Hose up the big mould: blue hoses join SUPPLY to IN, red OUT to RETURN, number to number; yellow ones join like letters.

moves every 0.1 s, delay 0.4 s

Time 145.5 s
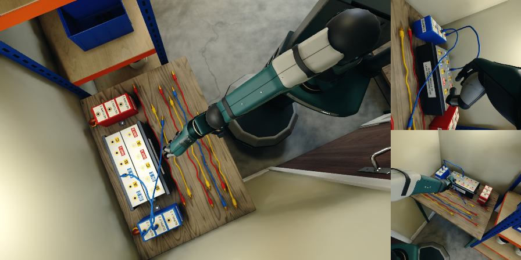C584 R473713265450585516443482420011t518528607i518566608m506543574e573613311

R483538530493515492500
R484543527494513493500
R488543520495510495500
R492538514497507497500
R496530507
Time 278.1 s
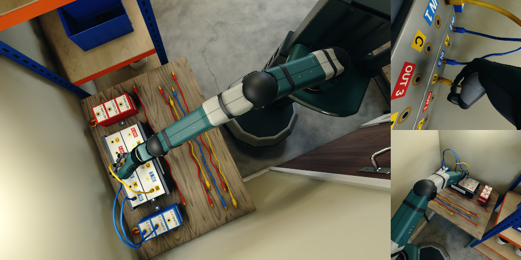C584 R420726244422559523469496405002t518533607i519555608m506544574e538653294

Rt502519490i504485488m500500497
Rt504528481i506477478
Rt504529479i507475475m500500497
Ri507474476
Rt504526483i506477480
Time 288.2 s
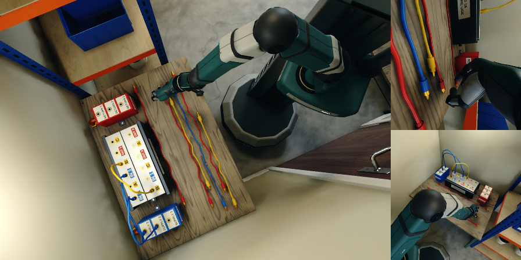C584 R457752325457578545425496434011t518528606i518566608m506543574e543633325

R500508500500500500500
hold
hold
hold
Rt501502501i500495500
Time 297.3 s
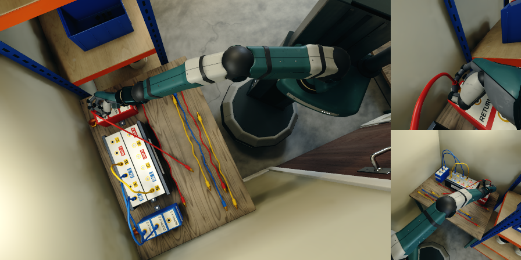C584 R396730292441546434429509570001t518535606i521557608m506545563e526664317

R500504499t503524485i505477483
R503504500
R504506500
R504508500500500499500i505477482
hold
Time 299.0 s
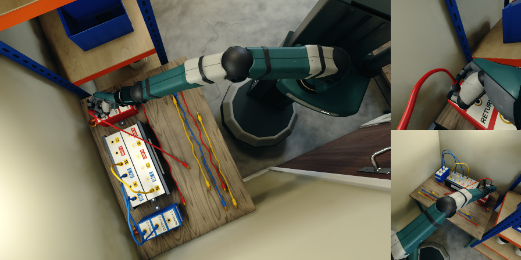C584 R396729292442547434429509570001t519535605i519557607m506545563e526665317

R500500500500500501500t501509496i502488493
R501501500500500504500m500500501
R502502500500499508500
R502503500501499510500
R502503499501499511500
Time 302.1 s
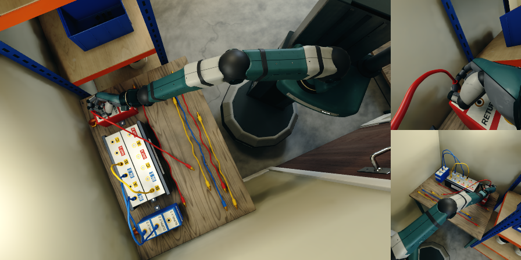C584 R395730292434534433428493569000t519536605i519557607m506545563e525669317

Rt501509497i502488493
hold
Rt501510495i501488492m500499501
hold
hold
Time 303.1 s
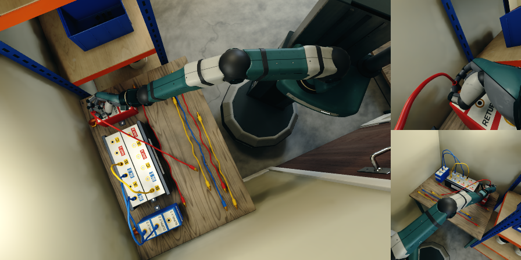C584 R395729292434534433428493569002t518534606i519556607m506545562e525669317

R501499500496503484500t502517491i504484490
R500499501497503486500
R500499501498502489500t502514493i503487492m500500499
R500499501499501494500t501511495i502489493
hold
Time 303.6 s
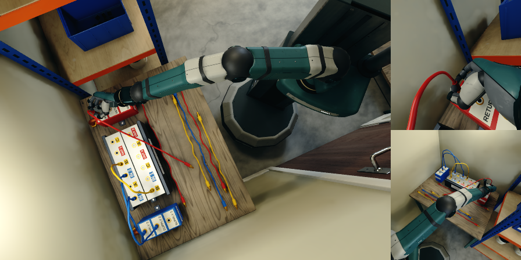C584 R396729292441545433432517571002t519534606i519556607m506545563e526665317

R500500500
hold
hold
hold
Rt504511494i497489492m500500501
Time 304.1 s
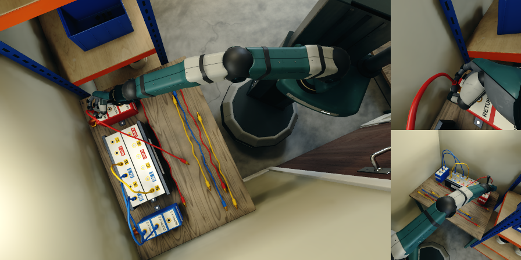C584 R396728292446551433438530572001t518534606i523556607m506545562e526665317

hold
hold
Ri502489494
hold
hold
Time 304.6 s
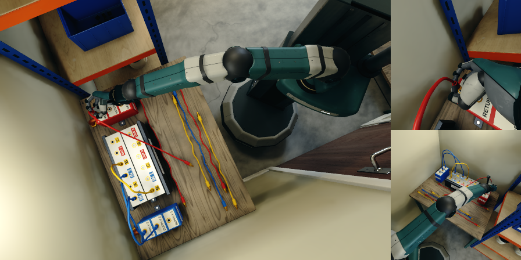C584 R396729292446551433438530572001t517534606i523556607m506545562e526665317

hold
hold
hold
hold
hold
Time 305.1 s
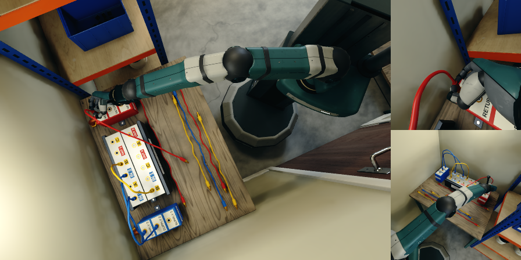C584 R396729292446551433438530572002t519534606i519557607m506545563e526665317

hold
R500500500501499504500
R500500500502498509500
R500499500504497513500
R500499500505496515500t501512494
R500499500505497515500t501514492i503487492
R500500500504498514500
R499500500504498512500t500511494i502489494
R500500500503499509500
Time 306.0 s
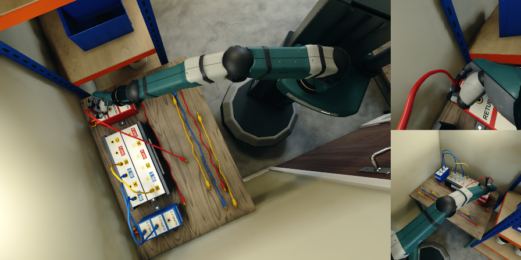C584 R396728292443547433433520571002t519534606i519557607m506545563e527664317

R500500500502499505500
hold
hold
R500499500499500500500
hold
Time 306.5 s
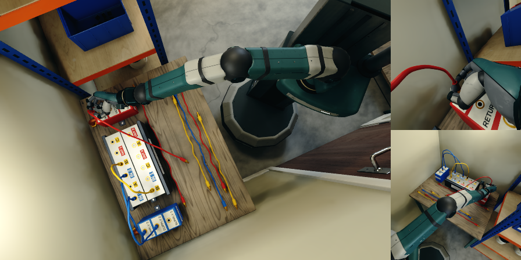C584 R395728292436539434428499569001t519534606i518557607m506545563e526666317

hold
hold
hold
hold
hold
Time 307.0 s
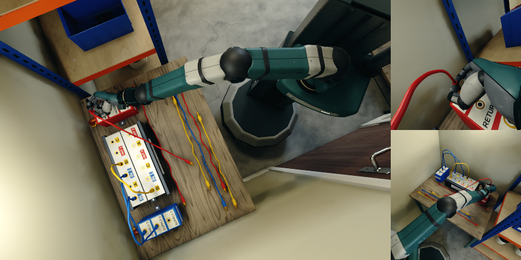C584 R395728292435538434428497569001t518534606i519557608m506545563e526667317

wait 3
R503502501500500502500
R505504502499500504500
R504505502
R501505500
R498503499
R496503499500500500500
R495503499t501514493i503486491
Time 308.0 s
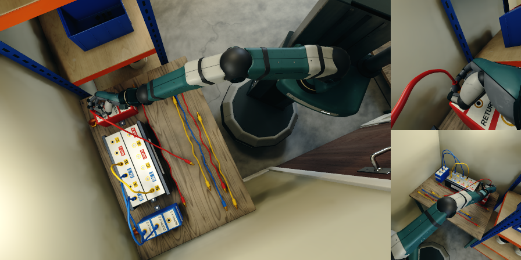C584 R396728293434535433428496569001t518534606i519557608m506545563e526667318

R494503499t501516491i503484489
R495503500t501519489i504482488
R496503500t501521487i504480486
R499503500t502523485i505479484
R502504499t502524484i505478483
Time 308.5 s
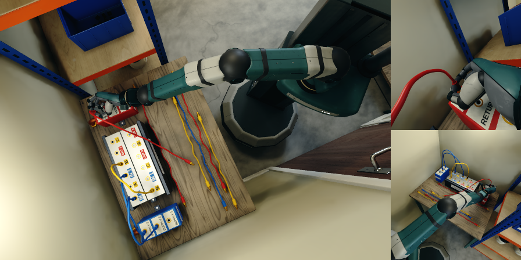C584 R395729293434534433428495569001t519534606i519557608m506545563e525669317

R504505499
R504505499
R503505499500500500500
hold
hold
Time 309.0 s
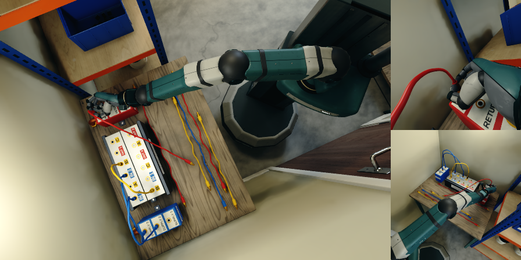C584 R394730292434535433428495569001t520535605i519556607m506545563e525670317

hold
R500505500
R499506500
R501506500
R503507500
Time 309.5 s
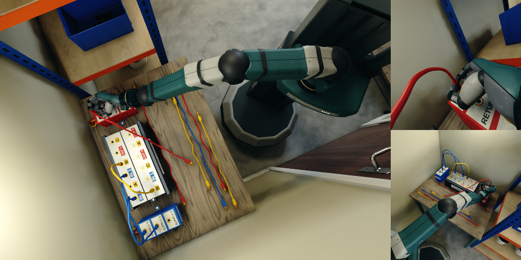C584 R395730292434534433428495569000t519535605i519557607m506545563e525670317

R502507500
R501508499
R500508499
Rt501523486i505477482
hold
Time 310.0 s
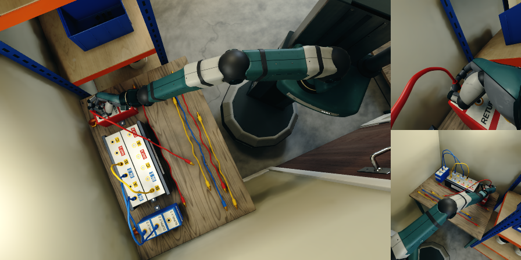C584 R395731292434534433428495569000t519536605i519557607m506545563e525670317

hold
hold
R499508499
R501509500
R502507500
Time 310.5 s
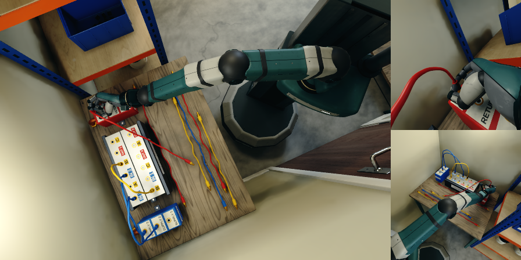C584 R395731292434534433428495569000t519536605i519557607m506545563e525671317

R502507500
R500508499
hold
hold
hold
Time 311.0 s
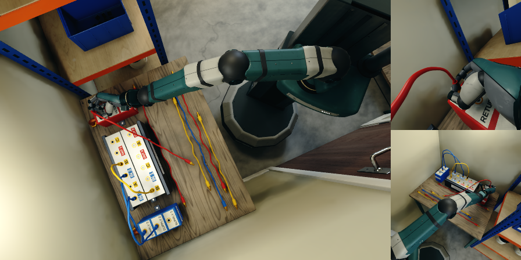C584 R395731292434534433428495569000t519536605i519557607m506545563e525671317

R501507500t500516492i503483489
R501506500t500504498i501495498
Rt500499500i500501500
R500505500t500497500i499503500
R500502500t499494500i499506500m500500501
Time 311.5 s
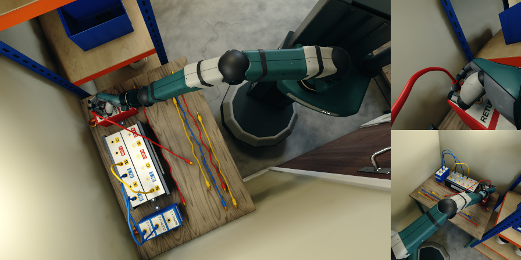C584 R395731292434534433428495569000t519536605i519557607m506545563e525671317

R500497500t498494500i499506499m500499505
R501492501500500499500t498495501m500500506
R501490501t499500501i499501500m500500506
R500490501500500499500m500500506
R500492500m500499505
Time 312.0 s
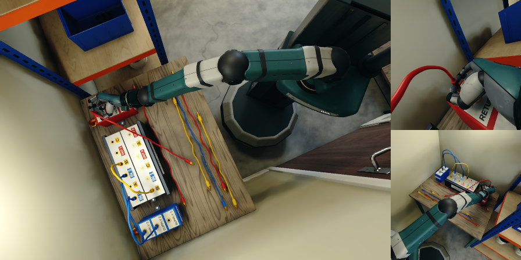C584 R395732292434535433428495569006t519532605i518560608m506545563e525671317

R501496500m500500502
Rm500500502
hold
hold
R499499500t500505500i500495500m500500501
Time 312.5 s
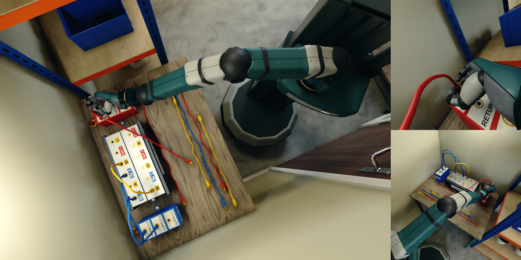C584 R396728293434535433428496569010t517529606i518564608m506544572e526667318

R499499500500500499500
Ri501495500
Ri501495500
Rt500501500i501495500
Rt500497500i500495500
Ri500495500
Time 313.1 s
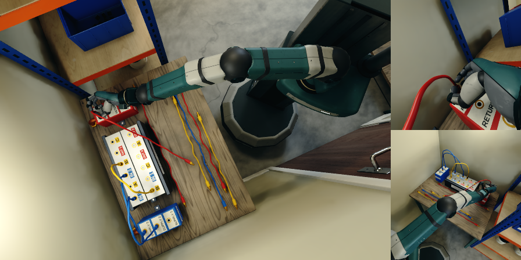C584 R395728293435536433428497569003t517533607i518560608m506544574e526667318

Rt500497500i500495500
Ri501495499
Rt501500500i500499499
Rt501513494i502489492m500500499
Rt502522488i504482485m500500497
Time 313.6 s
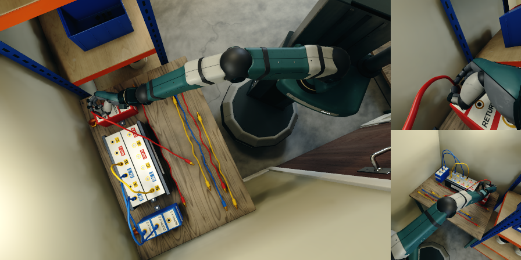C584 R395728293435536433428497569001t517532606i519554608m506544574e526667318

Rt502517491i504485489
Rt501514493i502487491m500500497
Ri503486491m500500497
Rm500500497
R499501499t501514492m500500497
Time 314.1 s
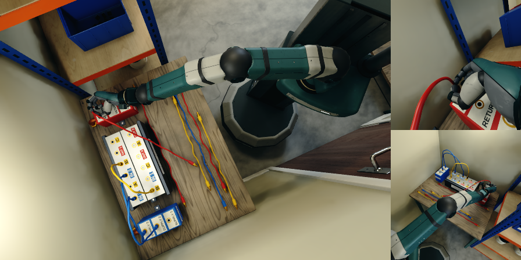C584 R395728293435536433428497569000t518535605i520551607m506544572e526667318

R498502498500500501500m500500497
R499504499m500500497
R499506499t502518490i504483488m500500497
R500511500t502520487i504481485m500500497
R500517500t502523485i505479482
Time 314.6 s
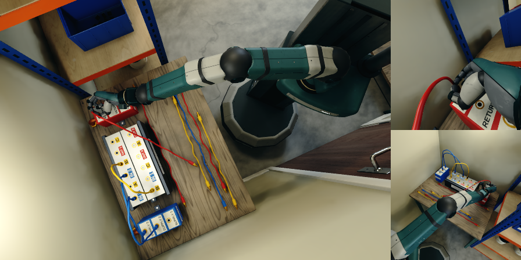C584 R395728292435536433428497569000t518535606i519551608m506544568e526667318

R500521500t503525483i506477480m500501498
R499524500t503527481i506475478
Rt504528480i507474477
hold
R501519499
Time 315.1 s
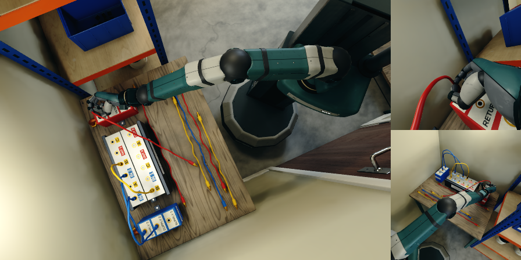C584 R395728292434534433428495569000t519536605i520551607m507544564e525669317

hold
hold
R501514499t503527481
R501509499t502519489i504483487m500500502
R501503499t500504499i500501497m500499507
R501499499t499493502i498513500m500497508
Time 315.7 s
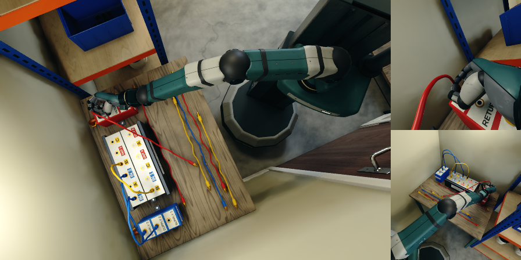C584 R395730292434534433428495569000t519536605i519552607m507545563e525671317

R500499499500500500500t499490503i498515501m500499508
R500498501t499489503i498514501
R504495504t499495500i499505501m500501503
R509490507500501500500t500500499m500501502
R521485511500501500500i500498500
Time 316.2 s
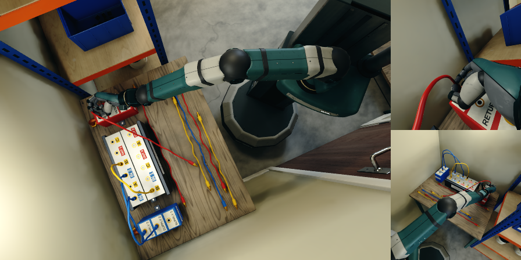C584 R395729292435536433428496569000t518536605i519556606m507543568e525669317

R533484513500501500500
R545485511500501500500
R552488508i500499500
R556490507
R557491506
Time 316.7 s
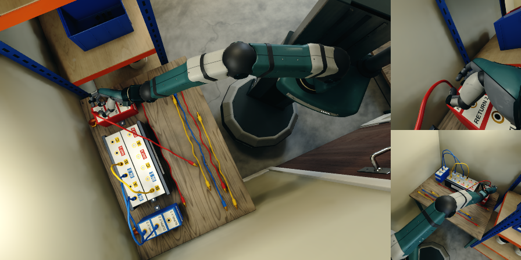C584 R401725296434536434429496570012t518528606i517567608m507544574e528661318

R557490505501500499500
R556489502502499499500
R553489495507497497500
R548489488511494496500
R537490481514492495500
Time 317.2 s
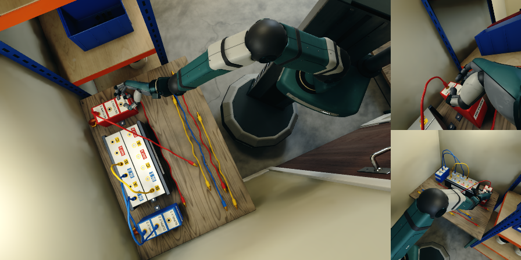C584 R428719301433536435429496571011t518528606i517566608m507544574e539638321

R526491477516490494500
R519493475517489494500
R516493474516489494500
R515494475515489495500
R515495476515488495500
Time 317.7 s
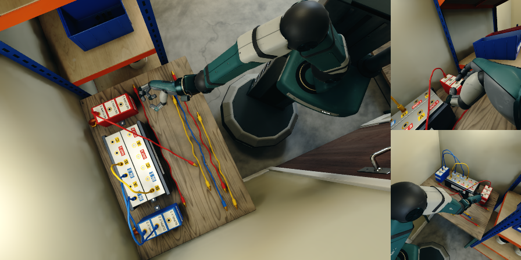C584 R453714298441550437423489563011t518528606i517566608m507544574e555622321

R514496476516488495500
R514497476515487496500
R514497476514487496500
R514498476514487496500
R514498476514486497500
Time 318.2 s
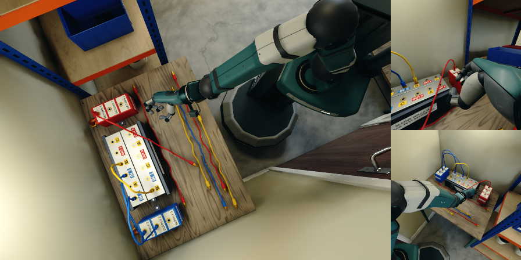C584 R461712287457570443412482544011t518528606i517566608m507544574e566616319

R514499477514486497500
R514500477513486497500
R514501477513486497500
R514504477513485497500
R514508477513485497500
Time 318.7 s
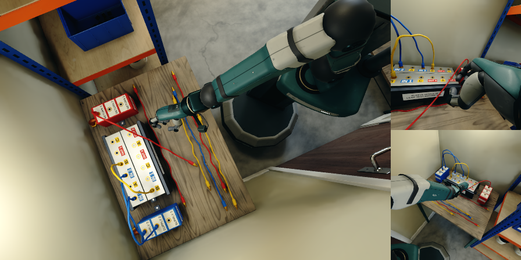C584 R469711275476588458403480514011t518528606i517566608m507544574e571613316

R514512477512485498500
R514515477512485498500
R515519478512484498500
R514523478512484498500
R514526477511484498500
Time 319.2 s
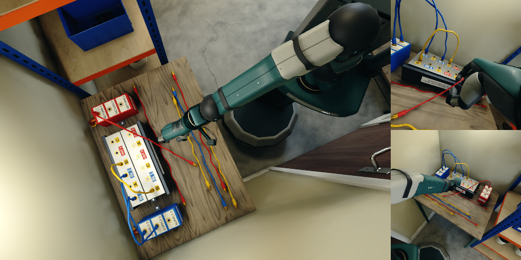C584 R477714264489596476403485483011t518528606i517566608m507544574e573613313

R514529478511484498500
R515535479510484499500
R514540479509485499500
R511541484507488499500
R507539489505492499500
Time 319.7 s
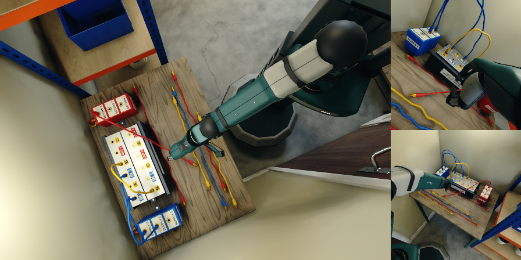C584 R485725254496600495411495454011t518528606i517566608m507544574e569616306

R504531495502496500500
R502522498
R501512499500500500500
hold
R500500500
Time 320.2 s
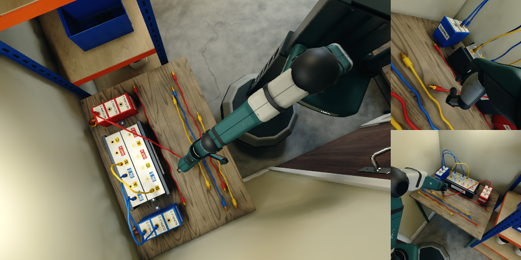C584 R490744247498600508423504436011t518528606i517566608m507544574e561625297

hold
R500501500
R500506500
R500513500
R500518500
R500520500
R500519501
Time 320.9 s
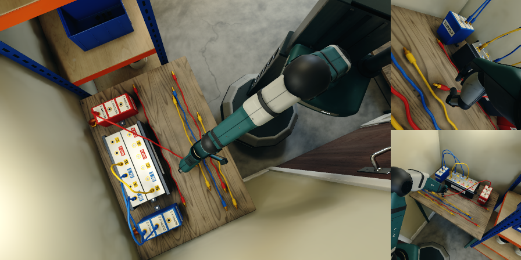C584 R490750246498600509424504436011t518528606i517566608m507544574e558628294

R500515501
R500511501
R500507500
hold
hold
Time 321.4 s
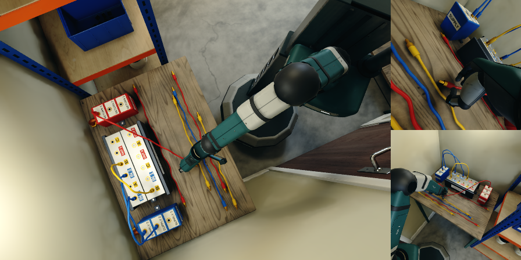C584 R490759246498600509424504436011t518528606i517566608m507544574e554633292

hold
Rt500504500i501495500
hold
Rt500504500i501495500
Rt500503500i500495500
Ri500495500
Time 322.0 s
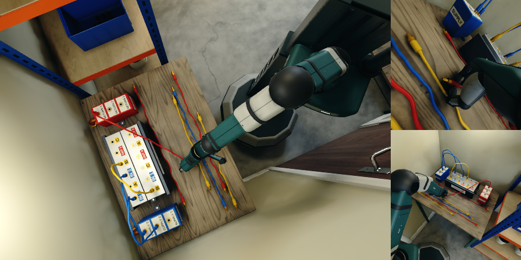C584 R490762247498600509424504436011t518528606i517566608m507544574e552635291

Rt500501498i500496498
Rt502512493i503488492m500500498
Rt503522486i505480485m500500497
Rt503524485i505479484m500500497
Rt503523486i504478484m500500497
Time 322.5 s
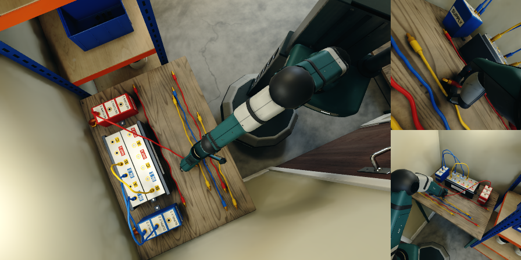C584 R490762247498600509424504436004t518532607i518559608m507544574e552635291

Rt503524486m500500497
Rt503523486i505477484m500500497
Rm500500497
hold
R500497500m500500497
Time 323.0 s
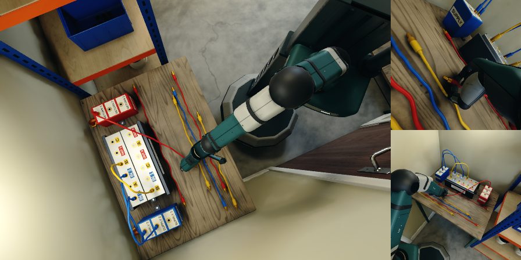C584 R490762247498600509424504436000t518535604i519557606m507544571e552635291

R500491500
R500482501i505477482m500500497
R499469502500498502500
R498462504501496505500
R497466506501492510500m500501499
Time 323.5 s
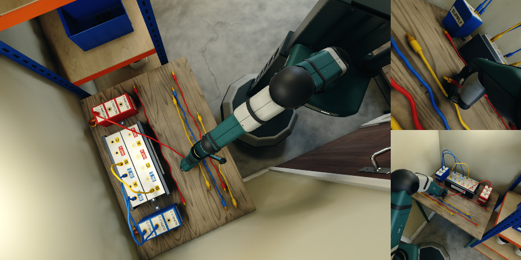C584 R490762247498600509424504436000t518536605i519557607m507544567e553635291

R496473508502490514500
R495478509503490515500
R495480510503490516500
R496481510503491516500
R496481510504491516500
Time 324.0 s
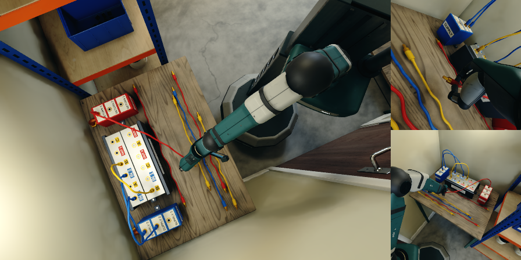C584 R489747248489599509427498431000t518536605i519557607m507544564e559626296

R495482509505492516500
R494483509505492516500
R494484509505493517500
R493485509506493517500
R491487508506494517500
